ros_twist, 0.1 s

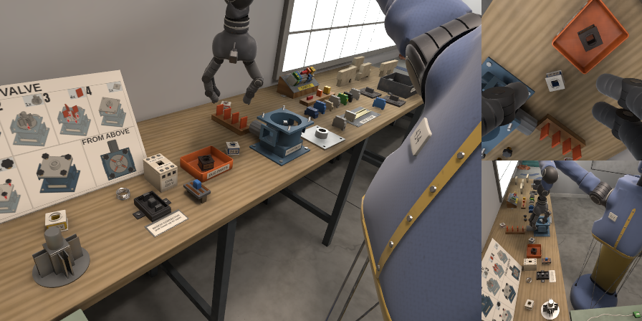R 514 -404 1097, 1 -15 -99, 100 8 0, 64, tips 0 -44 176, 15 43 178, -15 42 178. Base. Camera 385 425 1424, 8 -84 -54, -98 -16 10

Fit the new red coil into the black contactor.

twist: {linear: {x: -0.021, y: -0.026, z: 0.000}, angular: {x: 0.02, y: -0.02, z: 0.00}}
gripper: {position: 0.064}
thumb: {thumb_x: 0.000, thumb_y: 0.000, thumb_z: 0.000}
index: {index_x: 0.000, index_y: 0.000, index_z: 0.000}
middle: {middle_x: 0.000, middle_y: 0.000, middle_z: 0.000}
cmd_vel: {linear: {x: -0.148, y: -0.146}, angular: {z: -0.37}}
